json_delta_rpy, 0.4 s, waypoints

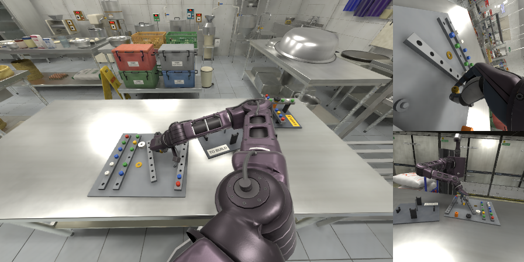R 456 -260 45, 26 -27 -93, 79 61 4, 7, tips 13 24 105, 13 50 106, 5 37 59, -8 34 53, -17 34 48. Base. Head -52 44. Camera 101 -68 531, 44 -57 -70, -79 -61 0

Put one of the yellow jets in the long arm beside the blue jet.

{"arm": {"position": {"x": 6.8, "y": 12.0, "z": 3.7}, "rotation": {"roll": 14.8, "pitch": 9.8, "yaw": -0.8}, "grip": 0.00, "thumb": {"thumb_x": 0.2, "thumb_y": 3.0, "thumb_z": 0.0}, "index": {"index_x": 0.0, "index_y": -3.0, "index_z": -0.8}, "middle": {"middle_x": -0.1, "middle_y": -0.1, "middle_z": -0.2}, "ring": {"ring_x": -0.1, "ring_y": 0.2, "ring_z": -0.2}, "little": {"little_x": 0.3, "little_y": 0.0, "little_z": 0.4}}, "base": {"forward": 0.1, "left": 0.0, "turn_left": 0.0}}
